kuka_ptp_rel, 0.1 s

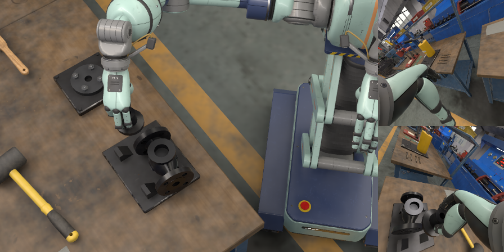R joints -36 94 66 79 96 -84 -13, 463 -618 1063, 0 -1 -100, 99 11 -1, 26, tips 15 27 124, 24 70 125, 6 66 125, -10 42 56. L joints 124 8 -80 97 87 -100 88, 448 -75 1137, 0 0 -100, -100 0 0, 96, tips 15 12 123, 21 -106 124, 4 -106 125, -13 -107 122. Torso joints 283. Camera 1163 -287 2290, -49 -12 -86, -18 98 -4

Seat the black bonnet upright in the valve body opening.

R: PTP_REL {A1 -0.51, A2 1.33, A3 -0.75, A4 0.72, A5 2.85, A6 0.96, A7 -2.07}
R: GRIP(11.2)
L: PTP_REL {A1 -0.01, A2 0.06, A3 0.01, A4 0.06, A5 0.00, A6 0.01, A7 0.01}
